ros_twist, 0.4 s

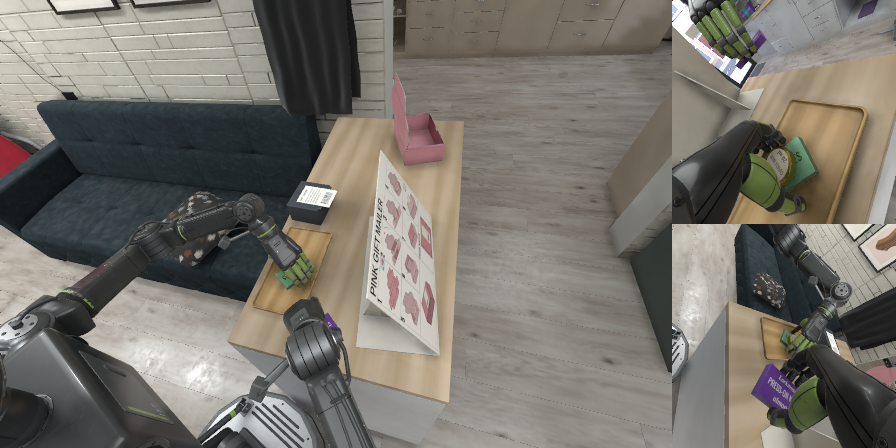R 372 -189 124, 17 -6 -98, 34 94 1, 45, tips 14 15 124, 21 76 125, 4 75 125, -13 74 122, -28 71 109. L 501 17 21, 9 -2 -100, 25 97 1, 81, tips 14 1 125, 21 -95 125, 4 -95 125, -13 -95 121, -27 -96 106. Base. Camera 250 -442 761, 47 46 -75, 57 -81 -13

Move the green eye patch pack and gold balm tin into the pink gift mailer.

right_twist: {linear: {x: 0.000, y: 0.000, z: 0.000}, angular: {x: 0.00, y: 0.00, z: 0.00}}
right_gripper: {position: 0.031}
right_thumb: {thumb_x: 0.000, thumb_y: 0.000, thumb_z: 0.000}
right_index: {index_x: 0.000, index_y: 0.000, index_z: 0.000}
right_middle: {middle_x: 0.000, middle_y: 0.000, middle_z: 0.000}
right_ring: {ring_x: 0.000, ring_y: 0.000, ring_z: 0.000}
right_little: {little_x: 0.000, little_y: 0.000, little_z: 0.000}
left_twist: {linear: {x: -0.001, y: 0.000, z: -0.007}, angular: {x: 0.00, y: 0.00, z: 0.00}}
left_gripper: {position: 0.081}
left_thumb: {thumb_x: 0.000, thumb_y: 0.000, thumb_z: 0.000}
left_index: {index_x: 0.000, index_y: 0.000, index_z: 0.000}
left_middle: {middle_x: 0.000, middle_y: 0.000, middle_z: 0.000}
left_ring: {ring_x: 0.000, ring_y: 0.000, ring_z: 0.000}
left_little: {little_x: 0.000, little_y: 0.000, little_z: 0.000}
cmd_vel: {linear: {x: 0.000, y: 0.000}, angular: {z: 0.000}}
